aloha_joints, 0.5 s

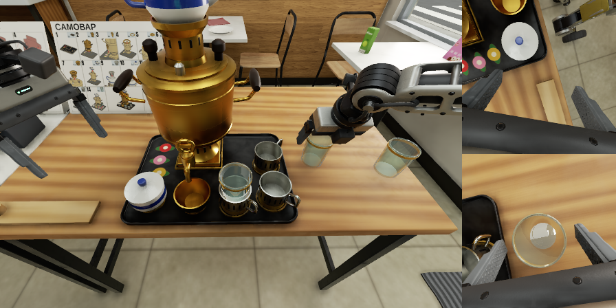R joints 106 51 -118 107 -108 58 61, 514 -236 87, 42 1 -91, 2 -100 0, 98. L joints 93 69 -79 110 -69 100 -75, 369 276 196, -13 -22 -97, -87 49 0, 100. Torso joints 346. Base. Head 0 46. Camera 121 0 441, 69 0 -72, 0 -100 0
[1.630, 1.209, -1.378, 1.924, -1.208, 1.737, -1.304, 0.91, 1.843, 0.896, -2.066, 1.867, -1.878, 1.011, 1.070, 0.89, 0.346, 0.000, 0.000, 0.000, -0.001, 0.804]

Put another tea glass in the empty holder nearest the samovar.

[1.632, 1.209, -1.377, 1.923, -1.206, 1.740, -1.303, 0.91, 1.846, 0.888, -2.077, 1.857, -1.873, 1.001, 1.068, 0.52, 0.345, 0.000, 0.000, 0.000, -0.002, 0.803]
